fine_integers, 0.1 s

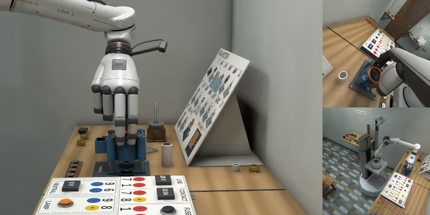R 545 143 95, -3 -1 -100, 9 -100 1, 74, tips 22 18 177, 34 114 178, 9 114 178, -14 60 79, -31 59 72. Base. Camera 672 -1046 390, -4 98 -19, 100 4 0
54524,14298,9542,31296,1359,-404,7438,2203,1840,17673,3424,11413,17808,892,11405,17775,-1396,6024,7942,-3096,5909,7215,0,0,0

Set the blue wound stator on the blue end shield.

54458,14269,7846,31297,1335,-413,5966,2449,5711,16861,3179,9333,17504,870,9430,17273,-1417,6061,7902,-3044,5903,7213,3,-17,-3
